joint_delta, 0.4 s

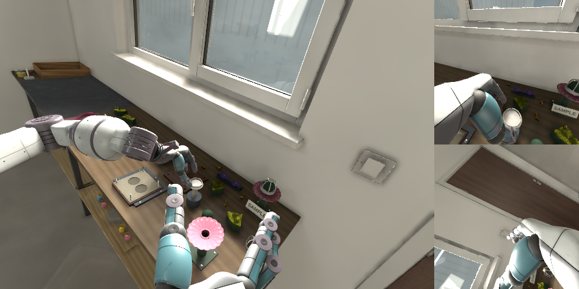R joints 92 27 -15 135 26 -86 128, 712 -109 428, 61 79 8, 79 -60 -12, 119, tips 21 -14 152, 30 130 154, 6 130 155. L joints 118 57 -69 113 46 -89 116, 840 273 143, 45 -32 -84, -58 -82 0, 43, tips 21 -14 153, 22 -101 155, 8 -54 93. Torso joints 274. Base. Camera 584 -266 658, 46 72 -52, 88 -45 15

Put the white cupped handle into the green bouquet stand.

R500500501501501500500500 L481484494487475512509500t500501500i500500500m500500500 B500500500
